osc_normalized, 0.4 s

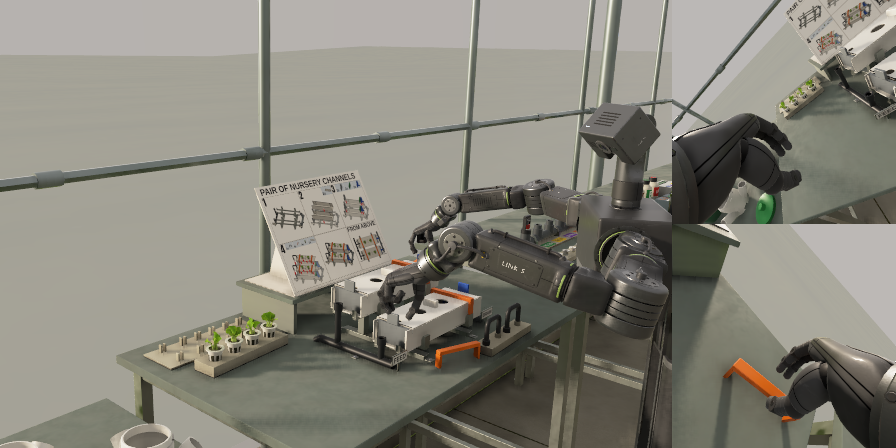R 543 -643 887, 2 -1 -100, 94 -33 2, 32, tips 12 17 105, 20 62 105, 6 62 105, -8 34 55, -18 33 49. L 521 378 1056, 13 -5 -99, -93 34 -14, 27, tips 13 -20 104, 20 -59 105, 6 -59 105, -8 -34 55, -18 -33 50. Base. Camera 415 1665 1545, 17 -95 -24, -98 -18 2

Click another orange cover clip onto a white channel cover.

[0.001, -0.007, -0.131, -0.007, 0.014, 0.000, 0.22, 0.000, 0.000, 0.000, 0.000, 0.000, 0.000, 0.000, 0.000, 0.000, 0.000, 0.000, 0.000, 0.000, 0.000, 0.000, 0.000, 0.000, 0.000, 0.000, 0.000, 0.000, 0.32, 0.000, 0.000, 0.000, 0.000, 0.000, 0.000, 0.000, 0.000, 0.000, 0.000, 0.000, 0.000, 0.000, 0.000, 0.000, 0.000, 0.000, 0.000]
